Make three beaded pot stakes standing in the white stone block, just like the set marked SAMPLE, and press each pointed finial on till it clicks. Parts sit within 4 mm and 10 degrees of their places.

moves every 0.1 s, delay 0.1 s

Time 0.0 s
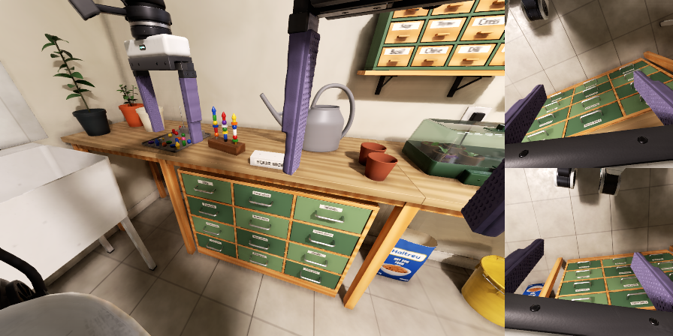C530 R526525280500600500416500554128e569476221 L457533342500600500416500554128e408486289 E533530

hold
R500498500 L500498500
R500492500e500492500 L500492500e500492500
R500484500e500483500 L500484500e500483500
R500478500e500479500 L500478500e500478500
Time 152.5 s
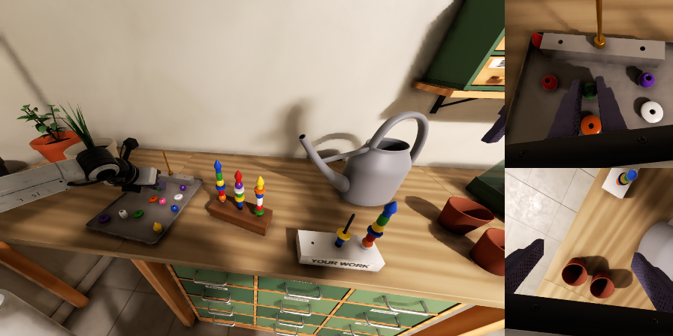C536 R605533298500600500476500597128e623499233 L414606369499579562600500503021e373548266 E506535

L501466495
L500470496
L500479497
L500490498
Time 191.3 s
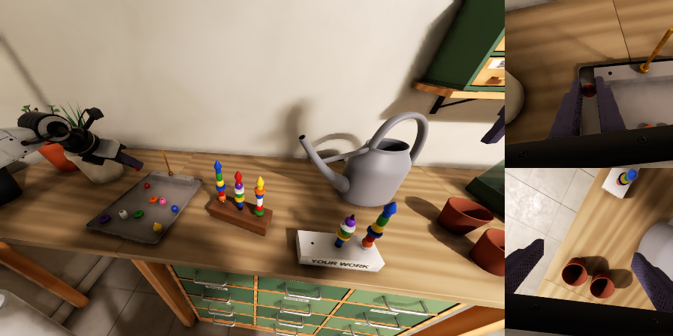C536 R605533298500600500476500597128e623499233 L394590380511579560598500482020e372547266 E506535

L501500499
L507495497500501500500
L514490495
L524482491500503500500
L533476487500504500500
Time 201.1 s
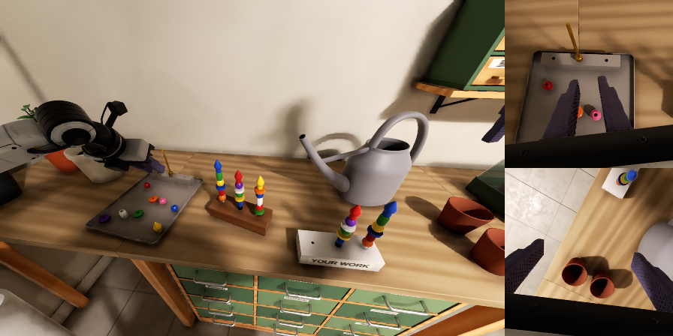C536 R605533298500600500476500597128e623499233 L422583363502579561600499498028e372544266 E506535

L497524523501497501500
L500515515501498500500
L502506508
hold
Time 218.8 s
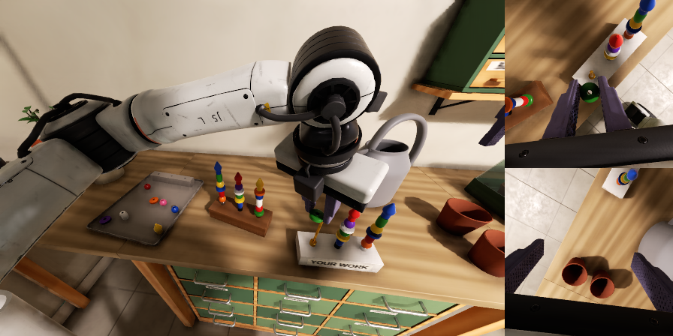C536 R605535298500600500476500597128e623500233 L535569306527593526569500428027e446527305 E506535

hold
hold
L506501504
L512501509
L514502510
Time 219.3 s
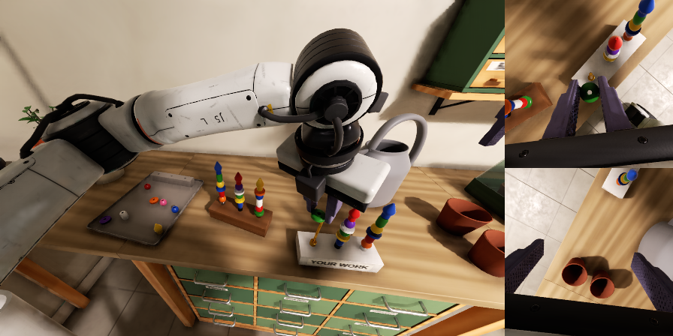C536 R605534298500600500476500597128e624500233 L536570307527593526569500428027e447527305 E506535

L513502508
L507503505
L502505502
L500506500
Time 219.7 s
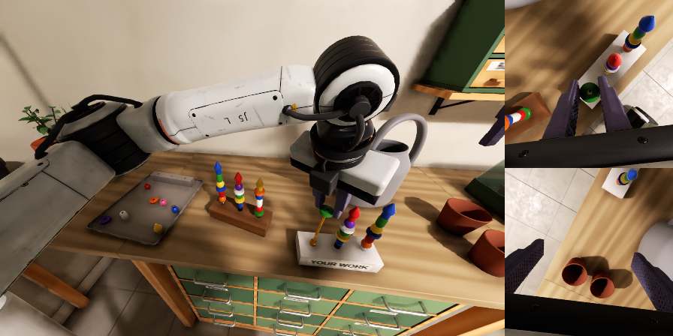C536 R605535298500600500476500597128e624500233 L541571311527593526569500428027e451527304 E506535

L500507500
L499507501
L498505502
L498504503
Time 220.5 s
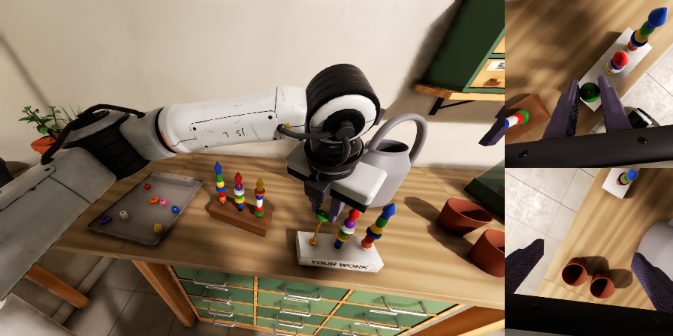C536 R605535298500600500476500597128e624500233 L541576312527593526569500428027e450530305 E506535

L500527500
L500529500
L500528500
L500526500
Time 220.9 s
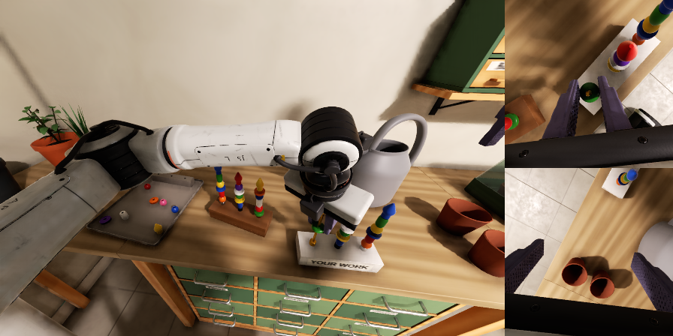C536 R605535298500600500476500597128e624500233 L541587312527593526569500428027e449536306 E506535

L500523500
L499516500
L500509500500501500514
L500505500
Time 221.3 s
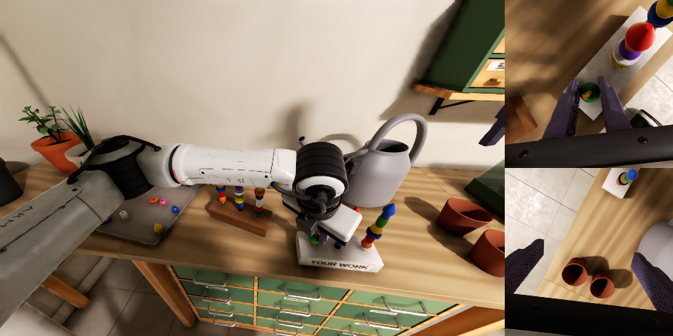C536 R605535298500600500476500597128e624500233 L541597312527593526569500428027e449541306 E506535

hold
hold
hold
hold
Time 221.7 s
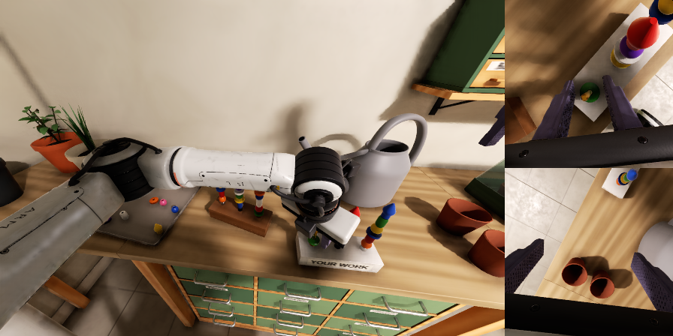C536 R605535298500600500476500597128e624500233 L541598312527593526569500427041e448542306 E506535

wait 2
L495494496
L490488490
L484481484
L479476483500499500500
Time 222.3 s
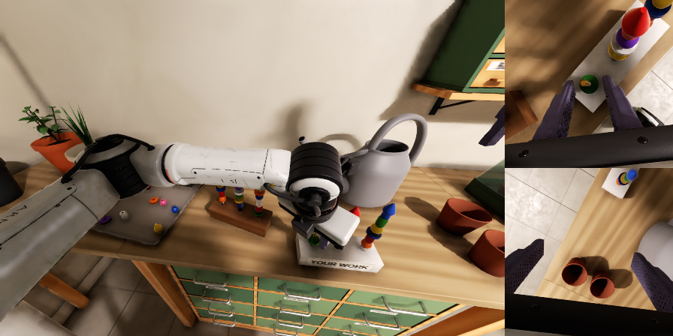C536 R605535298500600500476500597128e624500233 L538595309527593526569500427041e447541306 E506535

L472470489500497500500
L466466499501495500500
L461463511501493499500
L458463520501491499491
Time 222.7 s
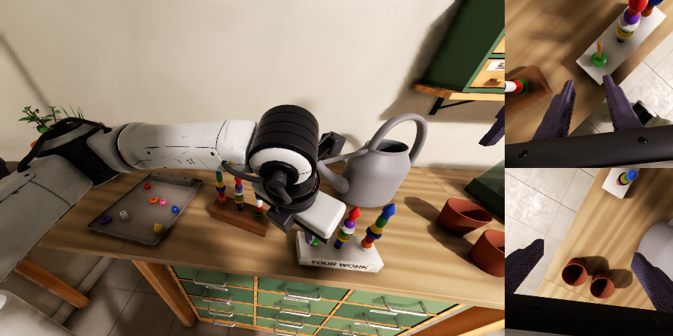C536 R605535298500600500476500597128e624500233 L525581306527592529573500431041e437534306 E506535

L456463524502491499500
L455464525502491499500
L453468526502490499500
L451473527503489499500
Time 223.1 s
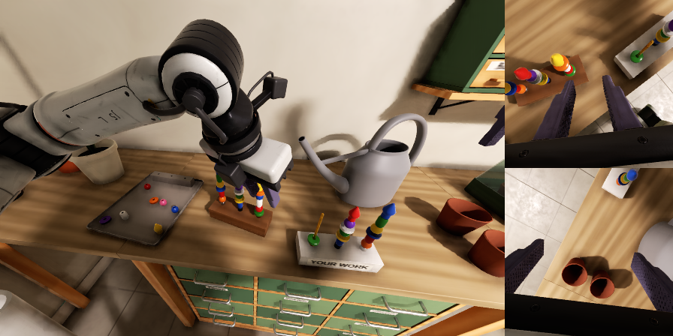C536 R605535298500600500476500597128e624500233 L505565316525590535581500442032e420528302 E506535

L449479528503490499500
L448484528502490499500
L447489529502490499500
L446494530503490500500e465506478
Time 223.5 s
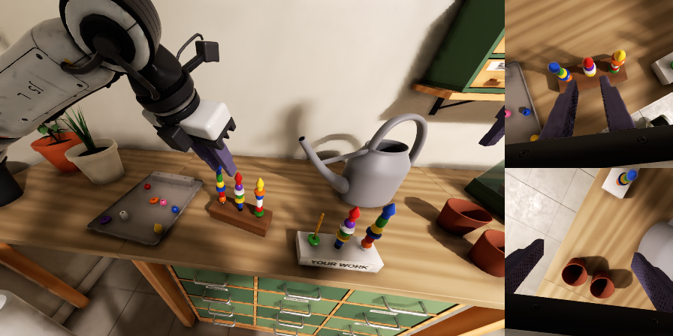C536 R605535298500600500476500597128e624500233 L482556329521588542589500455032e402528295 E506535

L445498530503490500500e467506476
L445501529503490500500
L445505529503490499500
L446509529503490499500
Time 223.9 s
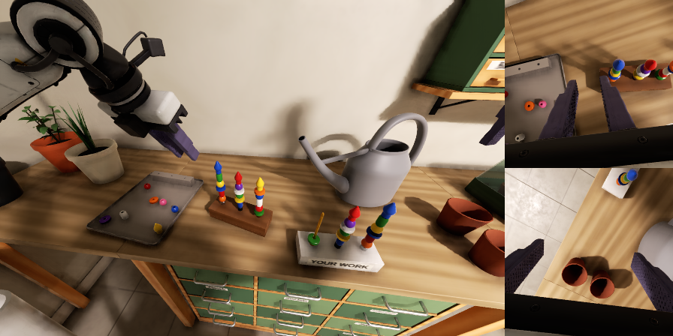C536 R605534298500600500476500597128e623500233 L458555342515586548595500469032e388531285 E506535

L447514528503490500500
L449519528504490500500
L451525527504489500500
L452530525503489500500
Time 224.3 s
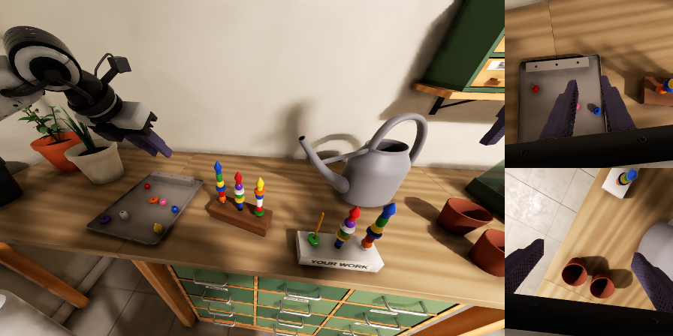C536 R605534298500600500476500597128e623500233 L435562354509584554599500484032e378537275 E506535

L455535523503490500500
L458539522504490500500
L460542521504490500500
L463542519503491500500e494507489
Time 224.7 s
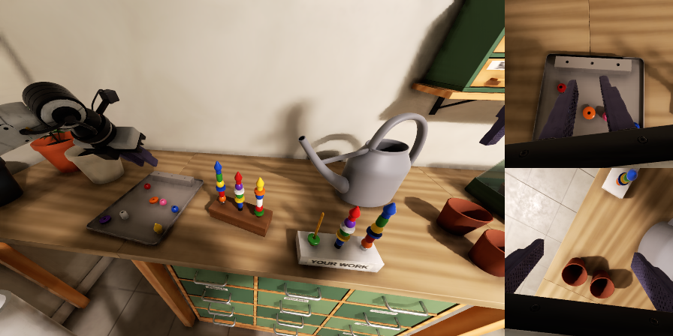C536 R605534298500600500476500597128e623500233 L415579364500581558600500500032e373543267 E506535

L468539517503492500500
L473533515503493500500
L481524510502494500500
L488514506
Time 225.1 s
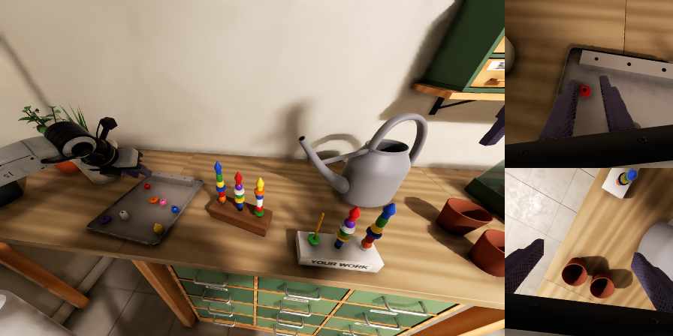C536 R605534298500600500476500597128e624500233 L401595371493579561599500511032e371546264 E506535

L495507503
L499502501500499500500
hold
hold
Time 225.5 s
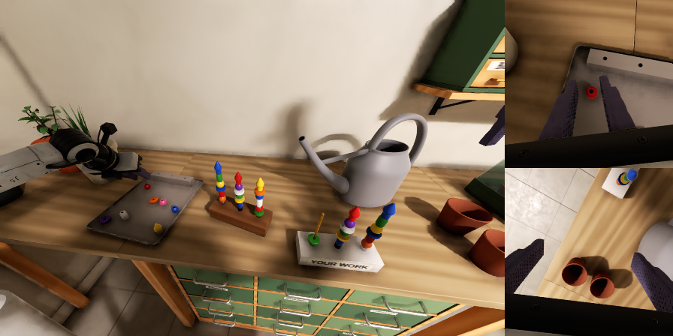C536 R605534298500600500476500597128e624500233 L399598372492579561599500514032e371547264 E506535

L500508504
L500516507
L500523505
L499524502
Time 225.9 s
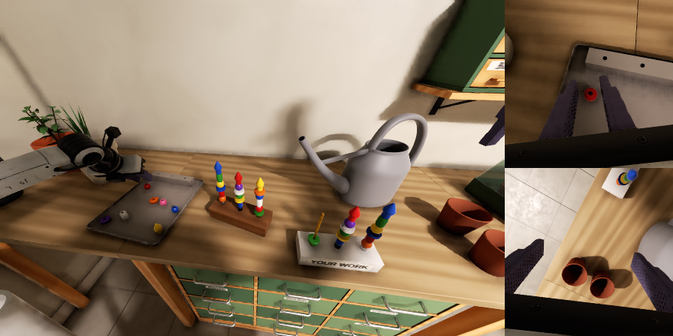C536 R605534298500600500476500597128e623500233 L399602374492579561599500514032e372548265 E506535

L500519501
L501512500
L500507499
L500502500
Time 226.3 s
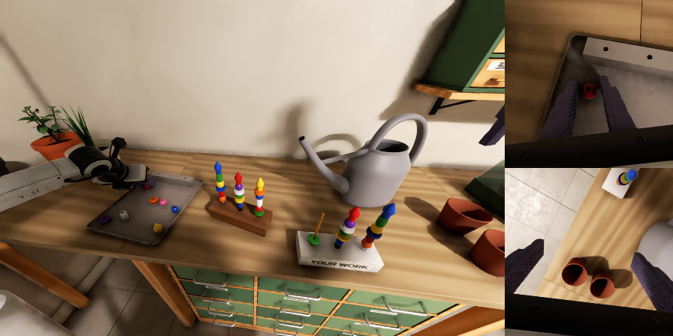C536 R605534298500600500476500597128e623500233 L399610375492579561599500514032e373550266 E506535

hold
L500499500500500500468
hold
L500500500
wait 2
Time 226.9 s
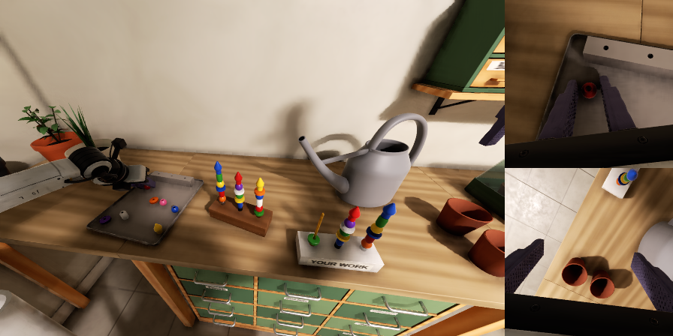C536 R605534298500600500476500597128e624500233 L399610375492579561599500514024e373551266 E506535

hold
L500499500
L500491500
L500480500
L500471497
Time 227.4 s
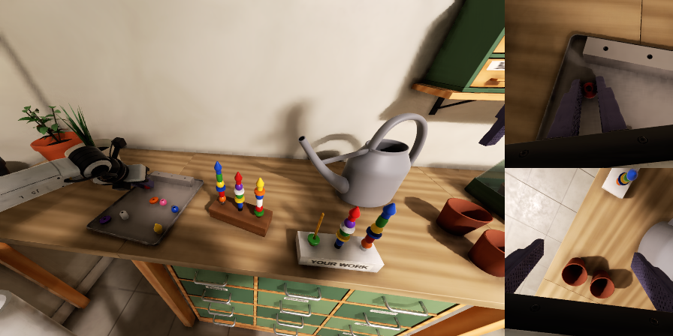C536 R605534298500600500476500597128e624500233 L399608375492579561599500514021e373550266 E506535

L501466495
L501470496
L500479497
L500490498
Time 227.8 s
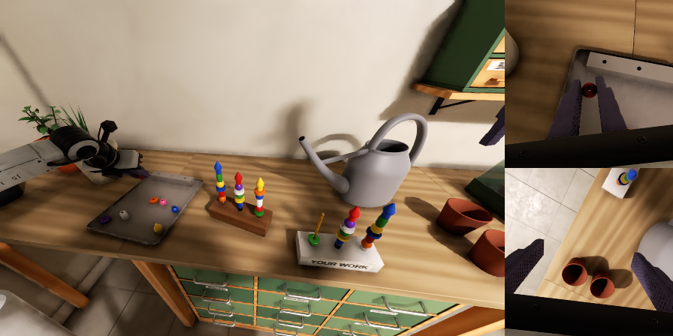C536 R605534298500600500476500597128e623500233 L399595373492579561599500514021e372547265 E506535

hold
hold
hold
L505495497500502500500
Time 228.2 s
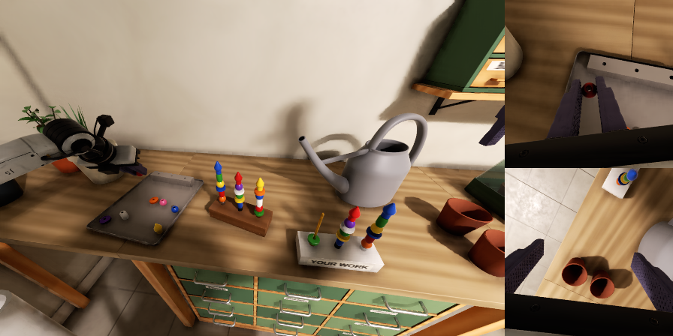C536 R605534298500600500476500597128e623500233 L399592373492579561599500514021e372547265 E506535

L512487494500503500500
L521477490500505500500
L529471487500507500500e499491500
L535464484500508500500e500489502
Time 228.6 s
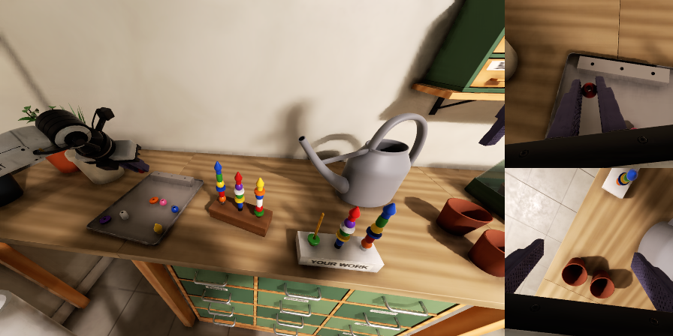C536 R605534298500600500476500597128e624500233 L406585369495579562600500507021e371545264 E506535

L540461481500510500500
L543462479499511500500
L544465478499510500500
L547469478499510500500
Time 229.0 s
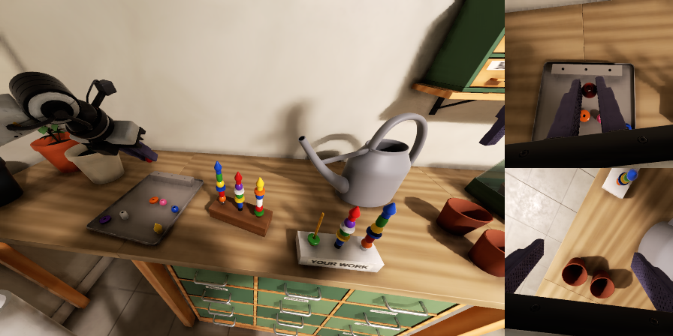C536 R605534298500600500476500597128e623500233 L424568361504579562600500493021e372541266 E506535

L550473476500511499500
L552477475500511499500
L552482474499511500500e514489519
L554487474499511500500e516488520
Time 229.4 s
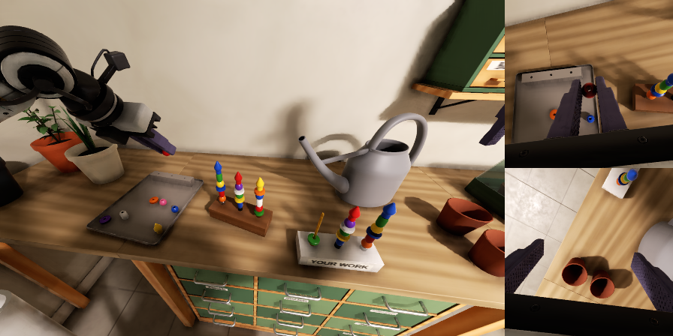C536 R605534298500600500476500597128e623500233 L446557350514579560597500477021e377537274 E506535

L555492474500510500500e520489522
L555497473500510500500e522492523
L555500472500510499500e525493523
L555502472500510499500e528492523
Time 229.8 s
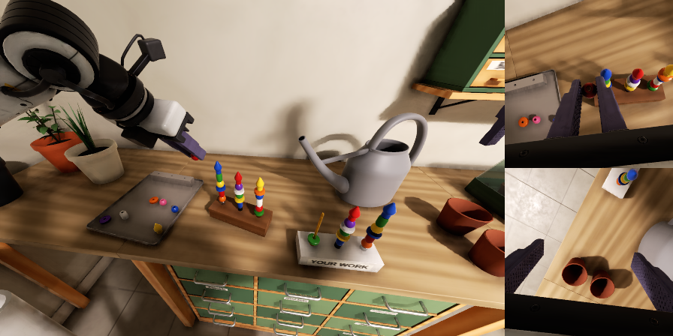C536 R605534298500600500476500597128e623500233 L470554338523579557593501462021e386532283 E506535

L555504473499511500500
L554506473499511500500
L554509473500510499500
L554511472500510499500
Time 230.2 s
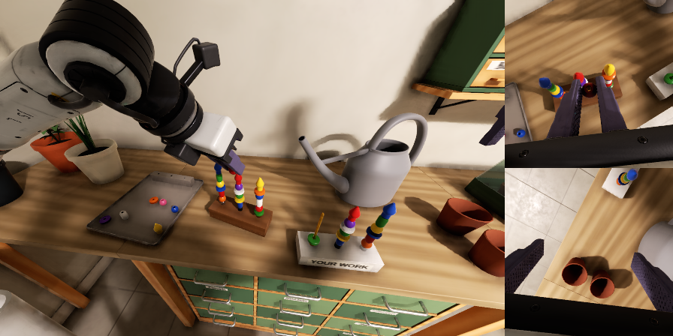C536 R605534298500600500476500597128e623500233 L494556326531579553586501448021e401529294 E506535

L554512472500510499500
L553514473500510499500
L551516474500510500500
L545516476500509500500e539499508
